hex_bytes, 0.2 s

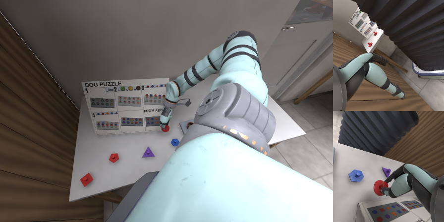R 10 614 364, 0 100 0, -52 0 -85, 5, tips 13 26 104, 14 50 105, 6 37 53. L -240 662 -310, 0 100 0, 5 0 -100, 81, tips 13 10 103, 18 -89 104, 3 -90 105. Base. Head -55 52. Camera 1477, 2 80 60, 100 -3 0

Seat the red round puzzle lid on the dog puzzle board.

9966447F080F80D7B1FFF8008008008008008008008008008058007FF800800800000800800800800800800800800800800800800800800
